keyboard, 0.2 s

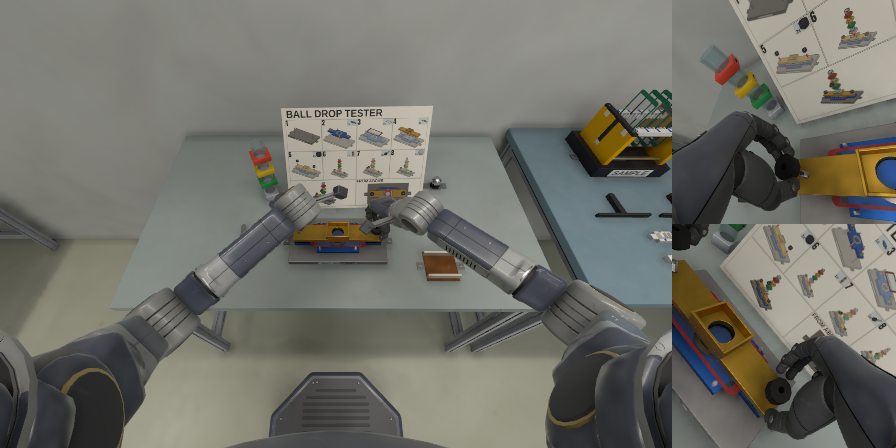R 115 660 430, 0 100 0, -34 0 94, 44, tips 15 17 124, 24 76 125, 6 77 125, -10 40 66, -21 39 59. L -105 628 431, 0 100 0, 42 0 -91, 24, tips 14 -26 124, 23 -64 126, 6 -65 125, -10 -43 56, -22 -42 51. Base. Head 0 56. Camera 734, 0 83 56, 100 0 0

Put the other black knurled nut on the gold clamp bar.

L> d1 f11 i1 j1 x15
